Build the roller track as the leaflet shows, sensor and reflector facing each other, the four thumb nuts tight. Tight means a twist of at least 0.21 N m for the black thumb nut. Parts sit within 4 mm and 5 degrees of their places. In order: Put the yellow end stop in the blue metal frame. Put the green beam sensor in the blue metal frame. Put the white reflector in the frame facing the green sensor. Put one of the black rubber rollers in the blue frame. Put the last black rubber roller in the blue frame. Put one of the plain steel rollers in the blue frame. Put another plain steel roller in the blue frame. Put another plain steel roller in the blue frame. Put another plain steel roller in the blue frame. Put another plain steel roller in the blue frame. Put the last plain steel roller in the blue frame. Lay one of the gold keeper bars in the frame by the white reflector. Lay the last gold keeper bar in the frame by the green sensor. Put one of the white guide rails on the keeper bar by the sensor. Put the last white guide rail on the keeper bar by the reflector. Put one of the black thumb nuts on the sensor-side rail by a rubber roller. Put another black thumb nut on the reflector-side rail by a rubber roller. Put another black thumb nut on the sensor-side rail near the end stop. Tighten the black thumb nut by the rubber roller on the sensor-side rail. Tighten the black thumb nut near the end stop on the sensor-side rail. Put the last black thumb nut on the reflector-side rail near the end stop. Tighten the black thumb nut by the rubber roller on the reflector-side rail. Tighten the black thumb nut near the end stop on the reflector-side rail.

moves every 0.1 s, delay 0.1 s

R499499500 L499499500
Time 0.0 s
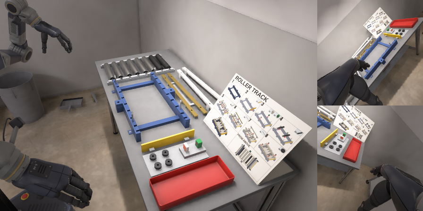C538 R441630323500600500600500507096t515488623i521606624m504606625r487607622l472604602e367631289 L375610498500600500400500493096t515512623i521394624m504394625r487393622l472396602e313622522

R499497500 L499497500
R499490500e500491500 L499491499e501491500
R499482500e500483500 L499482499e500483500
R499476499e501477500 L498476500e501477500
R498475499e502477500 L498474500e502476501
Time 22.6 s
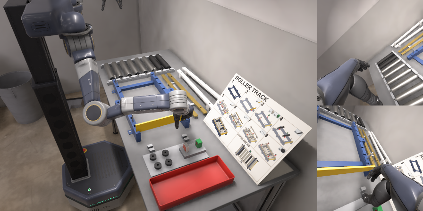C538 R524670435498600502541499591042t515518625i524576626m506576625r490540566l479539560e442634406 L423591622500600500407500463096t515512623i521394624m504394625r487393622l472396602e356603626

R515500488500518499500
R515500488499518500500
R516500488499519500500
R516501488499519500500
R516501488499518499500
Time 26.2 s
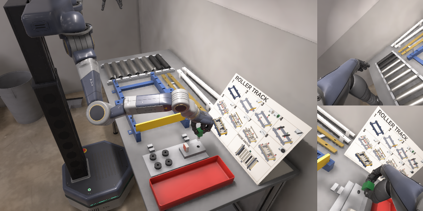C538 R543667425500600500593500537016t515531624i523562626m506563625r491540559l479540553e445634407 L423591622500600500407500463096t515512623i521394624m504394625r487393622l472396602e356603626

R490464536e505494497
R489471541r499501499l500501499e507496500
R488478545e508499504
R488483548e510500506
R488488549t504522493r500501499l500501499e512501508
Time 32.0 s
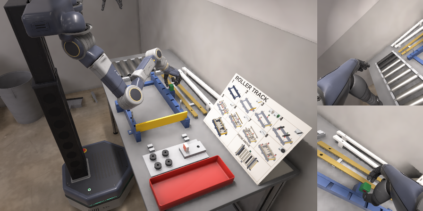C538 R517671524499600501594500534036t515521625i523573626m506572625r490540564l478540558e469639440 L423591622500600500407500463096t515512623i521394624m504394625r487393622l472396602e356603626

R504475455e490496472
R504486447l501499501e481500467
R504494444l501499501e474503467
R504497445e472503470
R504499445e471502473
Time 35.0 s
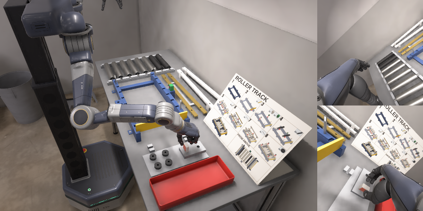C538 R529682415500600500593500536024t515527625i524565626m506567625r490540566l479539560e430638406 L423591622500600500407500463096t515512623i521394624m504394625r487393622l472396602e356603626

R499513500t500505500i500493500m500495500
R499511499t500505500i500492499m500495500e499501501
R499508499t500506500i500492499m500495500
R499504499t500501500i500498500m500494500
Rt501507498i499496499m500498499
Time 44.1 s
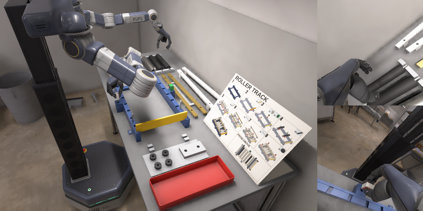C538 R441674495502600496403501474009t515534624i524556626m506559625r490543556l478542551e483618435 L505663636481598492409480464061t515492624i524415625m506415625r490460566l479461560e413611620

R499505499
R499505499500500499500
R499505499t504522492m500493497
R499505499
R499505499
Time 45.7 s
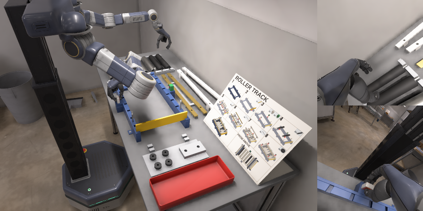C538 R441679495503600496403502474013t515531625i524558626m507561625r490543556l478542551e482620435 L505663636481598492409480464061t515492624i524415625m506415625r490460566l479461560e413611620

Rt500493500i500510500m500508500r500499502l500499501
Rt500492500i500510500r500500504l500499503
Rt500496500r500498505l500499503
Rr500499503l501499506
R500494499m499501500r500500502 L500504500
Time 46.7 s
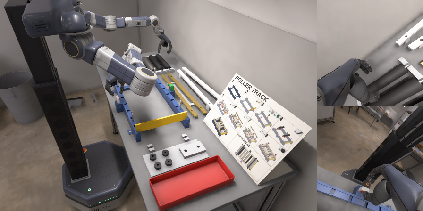C538 R442664492503600496403502474030t515524624i524569626m506569625r490541564l479539559e483613431 L508676637481598492409479464061t515492624i524415625m506415625r490460566l479461560e417616616

R504480485r500499501 L497521499
R501491491r500499501 L497509499
hold
R499500500
hold
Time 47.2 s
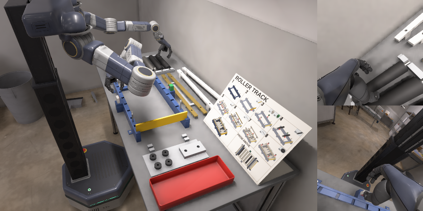C538 R443659488503600496403502474030t515524624i524569626m506569625r490540565l479539559e482610427 L507682637481598492409479464061t515492624i524415625m506415625r490460566l479461560e417618615

L500499499
Lt500497500i500503500m500503500
L499504499500499500500t500495500i500505500m500505500
L498510500t500495500i500505500m500505500
L496514500500499501500t500495500i500505500m500505500
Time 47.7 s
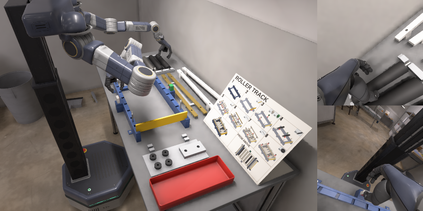C538 R443659488503600496403502474030t515524624i524569626m506569625r490540565l479539559e482610427 L507684637481598492409479464054t515488624i524419625m506419625r490460566l479461560e417619614

L496515499t500496500i500505500m500505500
L496515498t500496500i500505500m500505500e502503497
L496513498t500496500i500505500m500505500
L497510499t500496500i500505500m500505500
L497508498t500496500i500505500m500505500
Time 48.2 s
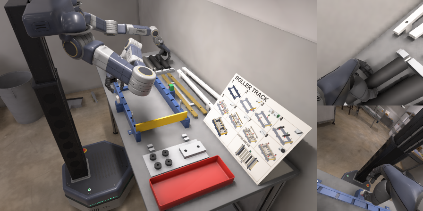C538 R443659488503600496403502474030t515524624i524569626m506569625r490540565l479539559e482610427 L506692637480598492410479463040t515482624i524426625m506427625r490460566l479461560e417621613

L498504498t500496500i500505500m500505500
L498502499t500497500i500501500m500502500
Lt501487498i499506499m500506498r500500498l500500498
Lt502477494i499510497m500510496r500500497
Lt502473492i498513496m500512495r500500497l500500497
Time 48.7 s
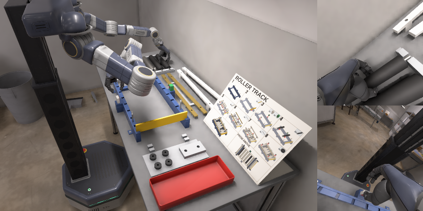C538 R443659488503600496403502474030t515524624i524569626m506569625r490540565l479539559e482610427 L506693637480598492410479463035t515480625i524429625m506429625r490460565l479461559e417622612

Lt502472492i498514496m499514495r500500497
R500500499 L498499499r500500497l501500498
R505499495500505500500 L498488499i499514497r500500497l501499498
R512497489500510500500 L498474499r500500497l500499498
R517496482501514500500 L499457494500502499500
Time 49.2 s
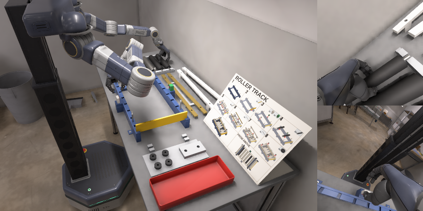C538 R446659486503600495402502481030t515524624i524569626m506569625r490540565l479539559e480610422 L505689637480598492410478463034t515478624i524430625m506429625r491460560l479460555e416621614

R520496477501517500500e475492463 L498447487500504499500r500499497l500500498e492484513
R522496476501518500500e473491465 L496450475499507499500e491486512
R524497477501519499500e472493469 L494458464499510499500l500499498e491491509
R525497477500519499500e472494474 L493468456499513499500e492497505
R525496477500519500500e474495478 L493474453499514498500r499499499l500499499e495499503
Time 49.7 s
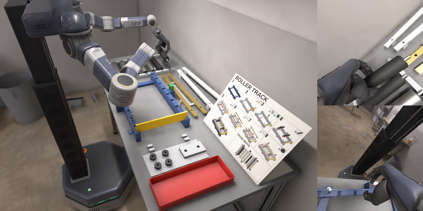C538 R458657476502600497401502512030t515524624i524569626m506569625r490540565l479539559e468607406 L504668624481598494405480475034t515478624i524430625m506429625r491459557l479459552e410616619

R524496478500519500500e476496481 L493481450499515498500e497501501
R523496478500518499500e477496484 L492485448499516498500e500503499
R523496477500518499500e479496487 L492488447498516498500t503473492r500498499l500500499e502503497
R523496477501519500500e481497489 L492490447498516498500e504504496
R524496478501519500500 L492492447498516498500e507504495
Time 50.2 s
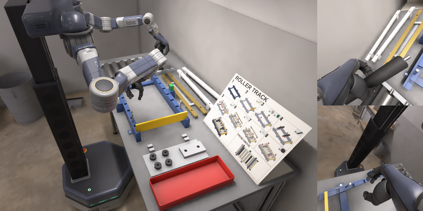C538 R472655464500600497411502546030t515524624i524569626m506569625r490540565l479539559e454604395 L501660597484599497401484504034t515478624i524430625m506429625r490457556l478458551e408618620

R524496478500519499500 L491494447499516498500e509504494
R523496478500519499500 L491495446499516498500e510503493
R523496478500518499500 L491497447498516498500e512503491
R522496478501518499500 L491497447498516498500e514503490
R521496479501519499500 L492498447499516498500e517503488
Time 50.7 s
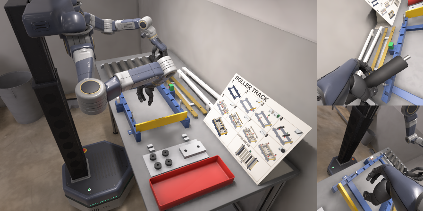C538 R487653451500600499435501576030t515524624i524569626m506569625r490540565l479539559e444603391 L497658565488599500407489536034t515478624i524430625m506429625r490457555l478458551e414620615

R519496480501519500500 L492498447499516498500e518502487
R517496480501519500500 L491498447499516498500e519501486
R516496480502519499500 L491498448499516498500e520501484
R515496481502518499500 L491498448498516497500e521500482
R513495482502518499500 L491497448498516497500e521499480
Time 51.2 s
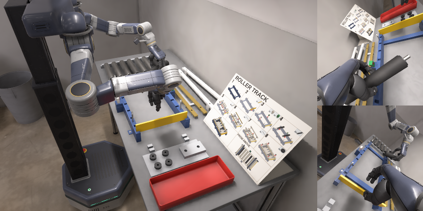C538 R497651440500600502466498594030t515524624i524569626m506569625r490540565l479539559e438603389 L494658536492600502422493563034t515478624i524430625m506429625r490457555l478458551e425621607

R512495483502519499500 L490498448499516498500e523498477
R510496482503519499500 L491498448499516498500e523498475
R509496483503518498500 L491498448498516497500e523497473
R508495483503518498500 L491497449498516497500e521497472
R506495484503519499500 L491499450499515498500e520497469
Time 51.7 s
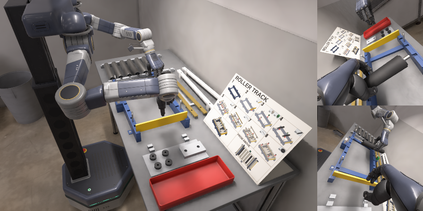C538 R503649431503600506498494600030t515524624i524569626m506569625r490540565l479539559e432604388 L490659510496600501442497582034t515478624i524430625m506430625r490457555l478458551e435620596

R505495484503519499500 L492503455499514498500e517498470
R506495484503518498500 L493508461498512498500e512501473
R506495485503518498500 L495514473499508498500e506505480
R505496485503519498500 L496519485499505499500e501508487
R505495486503518498500e488521506 L497514495e498506494
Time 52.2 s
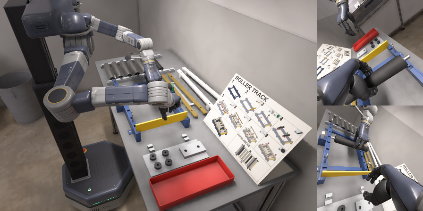C538 R508647422508599511532487594030t515524624i524569626m506569625r490540565l479539559e423606387 L488664489499600501461499592034t515478624i524430625m506430625r490457555l478458551e443620582

R505495485503518498500e495542516 L498504499e499502498
R505496485504518499500e499547520
R505496484504519499500e501538519 L499498501
R506496484503519499500e501529517
R505496485503518499500e501522515
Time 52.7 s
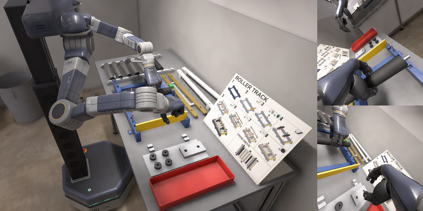C538 R512645414515598514562480576030t515524624i524569626m506569625r490540565l479539559e419624394 L488667488499600500462500593034t515478624i524430625m506430625r490457555l478458551e442622580

R505495487503516499500e501517512
R504495488502515499500e501514510
R503496490502513499500e503513510
R503497492501510499500e504512510
R501498496500506499500e504508507
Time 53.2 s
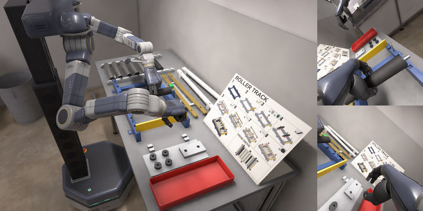C538 R516643406521597514581475553030t515524624i524569626m506569625r490540565l479539559e420635402 L488667488499600500462500593034t515478624i524430625m506430625r490457555l478458551e442622580

R499499499
hold
R498499500500500500500
hold
R499499501
hold
L498498502
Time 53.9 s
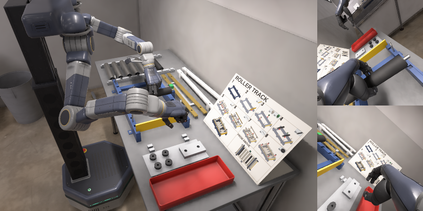C538 R516643406521597513582475551030t515524624i524569626m506569625r490540565l479539559e421636403 L488667488499600500462500593034t515478624i524430625m506430625r490457555l478458551e442622580

hold
hold
hold
L499506500
L499514500500501499500
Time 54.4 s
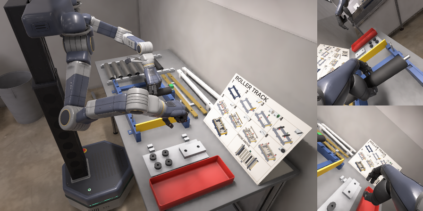C538 R516643406521597513582475551030t515524624i524569626m506569625r490540565l479539559e421636403 L488667488499600500462500593034t515478624i524430625m506430625r490457555l478458551e442622581

L498520500
L498521499
L498520500500500499500
L498517500
L499515501e498504498
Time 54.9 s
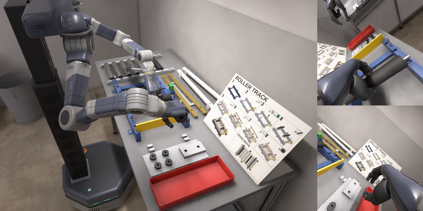C538 R516643406521597513582475551030t515524624i524569626m506569625r490540565l479539559e421636403 L488679488500600500463500593034t516478624i524430625m506430625r490457555l478458551e440627579

L499512501e499502498
L499510501e499503498
L498507500e499503497
L498503500t501473492e500501498
hold
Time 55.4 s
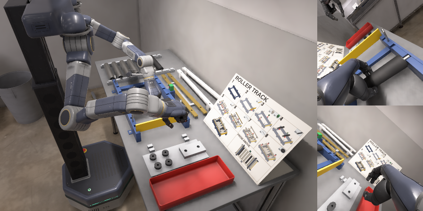C538 R516643406521597513582475551030t515524624i524569626m506569625r490540565l479539559e421636403 L488686488501600500463500593034t515478624i524430625m506430625r490457555l478458551e438630578

hold
L499498501t501479495i499511497m500510497
Lt500493499i500504499m500504499
Lt500501500i500499500m500499500
Lt500502500i500498500m500498500
L499498501t500503500i500497500m500497500
Lt500503500i500496500m500496500
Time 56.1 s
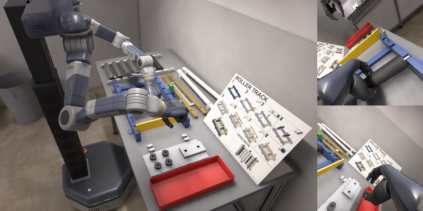C538 R516643406521597513582475551030t515524624i524569626m506569625r490540565l479539559e421636403 L488686488501600500463500593038t515481625i524428626m506428626r490457555l478458551e438630578

Lt500510500i500489500m500489500r500502504l500501504
Lt500510500i500489500m500489500l500501503
Lr500502507l501502506
Lt500502500r500500504l501501503
L498497501r500500504l500500503
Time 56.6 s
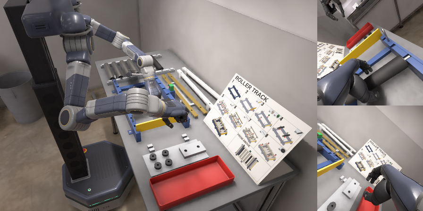C538 R516643406521597513582475551030t515524624i524569626m506569625r490540565l479539559e421636403 L488686488501600500463500593061t515492625i524416626m506416626r490459560l478460555e438629578

L498485501l500500502
L499472503r500500502
L500466515500496500500r500500502
L501468529501491501500l501500501
L502479542501487502500r500501501e490494530
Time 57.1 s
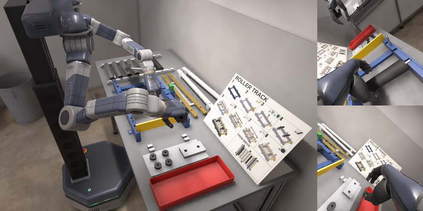C538 R516643405521597513582475551030t515524624i524569626m506569625r490540565l479539559e421636403 L488674492501600500459500591061t515492625i524415625m506415626r490459565l478461559e438626585

L502491550501485502500e482499534
L502498554501484502500e476504533
L502500553501483502500e475505529
L502500553501483502500e474504527
L503500553501484502500e473504524
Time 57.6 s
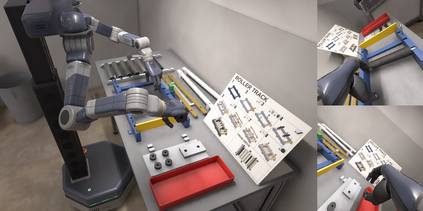C538 R516643406521597513582475551030t515524624i524569626m506569625r490540565l479539559e421636403 L489670519497600501434497575061t515492625i524415625m506415626r490460566l479461559e425628602

L503499554501484501500e474503521
L503499554501483501500e474502519
L503500554501483502500e476501517
L503500553501483502500e477500514
L503499553501483502500e478499513
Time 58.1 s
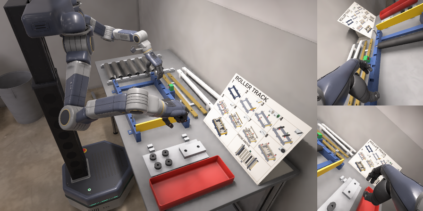C538 R516643406521597513582475551030t515524624i524569626m506569625r490540565l479539559e421636403 L490670546494600501416495553061t515492625i524415625m506415626r490460566l479461559e413629610

L503499553501484502500e480499511
L503500554501484501500e482498510
L502500554501484501500e484497509
L502499554501483502500e486496508
L503499554501483502500e489496507
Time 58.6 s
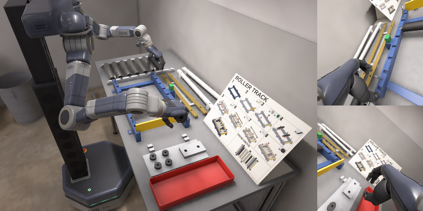C538 R516643406521597513582475551030t515524624i524569626m506569625r490540565l479539559e421636403 L492670575491600500403492525061t515492625i524415625m506415626r490460566l479461559e401628616

L503499554501484501500e492495506
L503500554501483501500e494494506
L503500554501483501500
L502500553501484502500
L502502552501484502500
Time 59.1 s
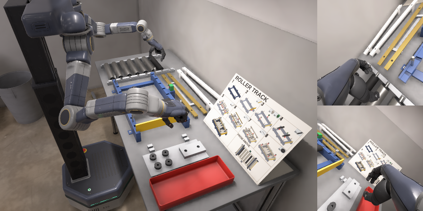C538 R516643406521597513582475551030t515524624i524569626m506569625r490540565l479539559e421636403 L493670604489599497401489493061t515492625i524415625m506415626r490460566l479461559e397626619

L502506550501484501500
L500512544501486501500e502496502
L499517536501489501500
L498522522501493500500
L497524509501496500500
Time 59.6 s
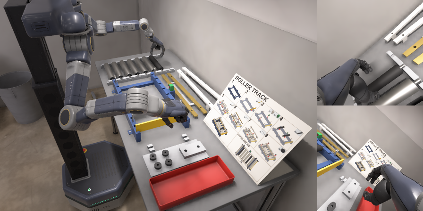C538 R516643406521597513582475551030t515524624i524569626m506569625r490540565l479539559e421636403 L494676629486599495407485467061t515492625i524415625m506415626r490460566l479461559e398624620

L497515502
hold
hold
hold
hold
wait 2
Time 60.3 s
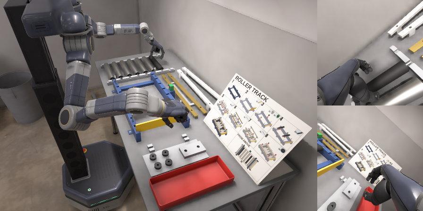C538 R516643406521597513582475551030t515524624i524569626m506569625r490540565l479539559e421636403 L493682632486599495408486463061t515492625i524415625m506415626r490460566l479461559e397626618

L500500499
hold
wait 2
L498505500t500497500i500505500m500505500
L497511500500500499500
L496515499t500496500i500505500m500505500
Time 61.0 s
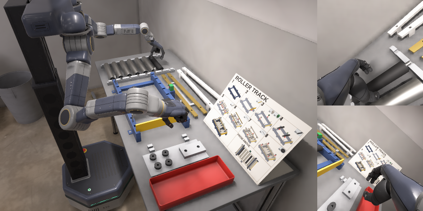C538 R516643406521597513582475551030t515524624i524569626m506569625r490540565l479539559e421636403 L493683632487599495408486463060t515491625i524416626m506416626r490460566l479461559e397627618

L496516499t500497500i500505500m500505500
L497514500t500496500i500505500m500506500
L497512499i500505500m500506500
L498510499t500496500i500506500m500506500
L498508500t500495500i500506500m500506500e501500500
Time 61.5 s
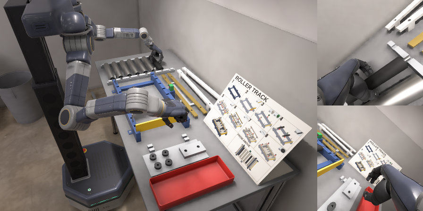C538 R516643406521597513582475551030t515524624i524569626m506569625r490540565l479539559e421636403 L492691631487599495408486463045t515486625i524425626m506425626r490460566l479461559e396631616

L498505500i500506500m500501500
Lt500495499i499500499m500500499
Lt500495499
Lt499498500
Lt500492499i500508499m500506499r500500499l500500499
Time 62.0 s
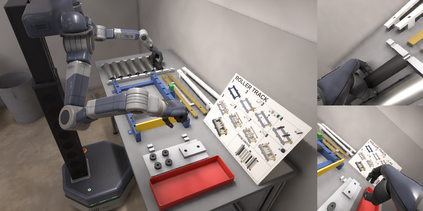C538 R516643406521597513582475551030t515524624i524569626m506569625r490540565l479539559e421636403 L492694631487599495408486463037t515479624i524427625m506427625r490460566l479461559e396631616

Lt501482496i499514498m500512497r500500497l500500497
L499496500t502474492i498517496m500515495
L499484500i498515496r500500497l501500497
L499468500t502474492i498515496m499514495r500500497
L498455496500502499500r500500497l500499498
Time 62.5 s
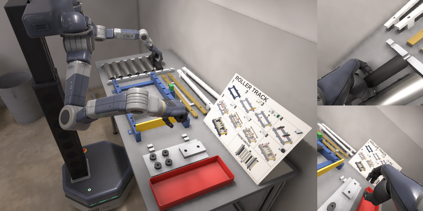C538 R516643406521597513582475551030t515524624i524569626m506569625r490540565l479539559e421636403 L491692631487599495408486463033t515478624i524429625m507429625r490460563l479460556e396630616

L496448490499506499500r500500497l500500498e496483512
L493450480499511499500e494483512
L489457472499515499500r500499497l500499498e492488509
L487468467499517499500e491494505
L487476467499518499500e492497503
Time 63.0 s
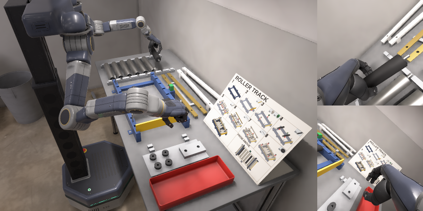C538 R516643406521597513582475551030t515524624i524569626m506569625r490540565l479539559e421636403 L489668623488599496403488477033t515478624i523429625m506429625r491460559l479460553e392624621

L487483466499519499500r499499499l500499499e493499502
L487487466499519498500e494501501
L487490465499519498500e495502500
L487493465499519499500r500499499l500500499e497502499
L487494466499518499500e498503498
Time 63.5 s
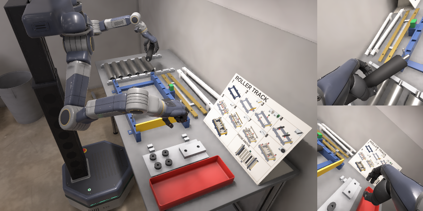C538 R516643406521597513582475551030t515524624i524569626m506569625r490540565l479539559e421636403 L482659603491600499402491516033t515478624i523429625m506429625r490458557l478458551e387624622

L487496466499518498500e498503498
L487497466499518498500
L487498466498518499500
L487498466498519499500
L487498466499519498500
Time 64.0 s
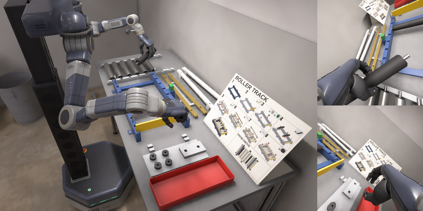C538 R516643406521597513582475551030t515524624i524569626m506569625r490540565l479539559e421636403 L477658586493600500411494545033t515478624i523429625m506429625r490458556l478458551e386626621

L486498466499518498500
L486498466499518499500e507500499
L487498466499518499500e510499499
L487498466499519498500e511500498
L487499466499519498500e512502497
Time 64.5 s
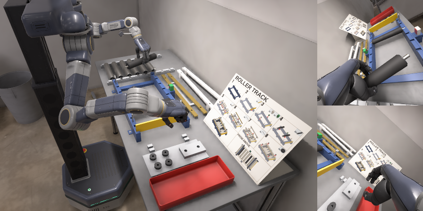C538 R516643406521597513582475551030t515524624i524569626m506569625r490540565l479539559e421636403 L471658567496600501432497573033t515478624i523430625m506429625r490458556l478458551e390627619

L487499468499518498500e513502497
L488503471499516499500e512503496
L489509475499513499500e509505494
L492516482499509499500e503508493
L495520490500506499500e499509494
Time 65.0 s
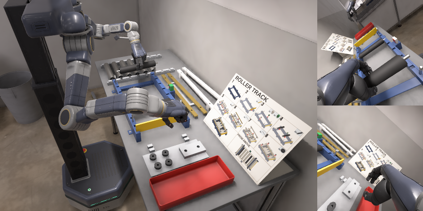C538 R516643406521597513582475551030t515524624i524569626m506569625r490540565l479539559e421636403 L465661550499600500458499591033t515478624i523430625m506430625r490458556l478458551e396629617

L497513497e498506496
Le499502499
hold
L499498500
L499499500
L499507500
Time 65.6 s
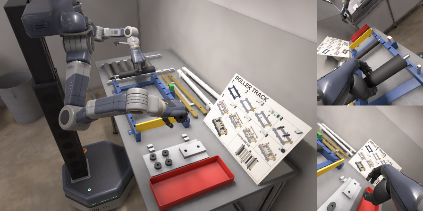C538 R516643406521597513582475551030t515524624i524569626m506569625r490540565l479539559e421636403 L464667548500600500463500593033t515478624i523430625m506430625r490458556l478458551e395632615

L498515500
L498520500
L499522500
L498522500
L498519500e495505497
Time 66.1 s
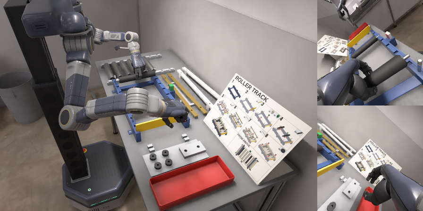C538 R516643406521597513582475551030t515524624i524569626m506569625r490540565l479539559e421636403 L464677547500600500463500593033t515478624i523430625m506430625r490458556l478458551e392636612

L499516501e497503498
L499513501e497504497
L499510500e498504497
L499508500e499502498
Le499501499
